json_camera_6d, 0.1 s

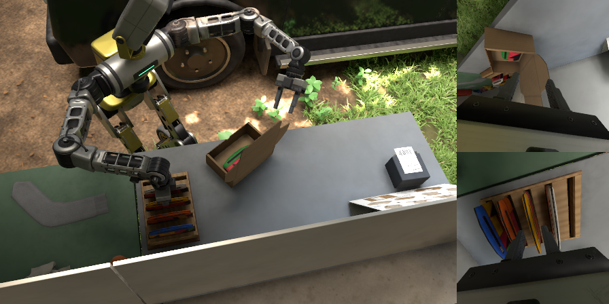R -223 159 1333, -5 52 86, -19 -85 50, 34. L 213 -170 1470, -29 94 16, 81 33 -49, 55. Base. Camera 2146, 5 -50 -87
{"right": {"position": [-0.223, 0.159, 1.333], "rotation": [-0.980, 0.138, -0.142, -0.191, -0.845, 0.499], "gripper": 0.034}, "left": {"position": [0.213, -0.170, 1.470], "rotation": [0.515, 0.009, 0.857, 0.808, 0.328, -0.489], "gripper": 0.055}, "base": [0.000, 0.000, 0.000]}

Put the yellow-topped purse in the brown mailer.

{"right": {"position": [-0.225, 0.176, 1.360], "rotation": [-0.980, 0.140, -0.139, -0.191, -0.852, 0.487], "gripper": 0.034}, "left": {"position": [0.213, -0.170, 1.470], "rotation": [0.515, 0.010, 0.857, 0.808, 0.328, -0.489], "gripper": 0.055}, "base": [0.000, 0.000, 0.000]}
